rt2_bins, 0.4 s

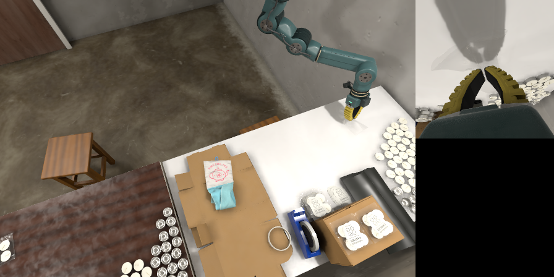R 246 -422 790, 4 -33 -94, 99 14 -1, 3. Base. Camera -558 -749 1703, 13 45 -88, 94 -34 -3

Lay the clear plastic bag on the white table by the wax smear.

0 130 122 110 128 128 128 241 128 128 128
